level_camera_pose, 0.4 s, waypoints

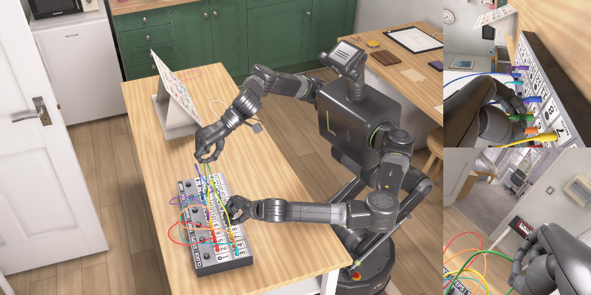R -107 863 990, -30 94 -16, -83 -34 -45, 0, tips 18 40 107, 19 52 108, 6 45 62, -10 43 56, -22 42 51. L -46 1105 970, -67 74 -6, 23 14 -96, 4, tips 15 -36 124, 24 -56 126, 6 -54 125, -10 -43 56, -22 -42 51. Base. Camera 1213, -4 63 78, 100 6 0
R473716498470594484417466455000t500500500i500500500m500500500r500500500l500500500 L488776492433574494523514404004t500500500i500500500m500500500r500500500l500500500 B500500500

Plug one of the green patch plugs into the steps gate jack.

R473717497t503521485i505481485m500499501 L489777492433574496523516404000t501490497i499506497m500506497
